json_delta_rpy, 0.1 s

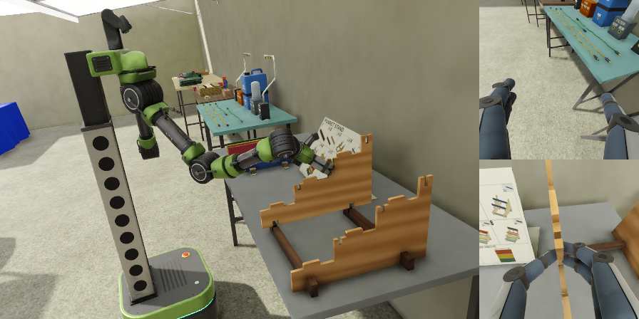R 618 -658 221, 76 -18 -63, -20 -98 4, 2, tips 0 -9 144, 12 10 146, -12 11 146. L 279 647 273, 43 69 -58, 85 -53 0, 126, tips 0 75 145, 12 -74 147, -12 -74 147. Base. Camera -13 -1575 692, 30 89 -35, 93 -36 -12

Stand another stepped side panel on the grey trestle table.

{"right": {"position": {"x": 0.0, "y": 0.0, "z": -2.1}, "rotation": {"roll": 0.0, "pitch": 0.0, "yaw": -0.2}, "grip": 0.00}}
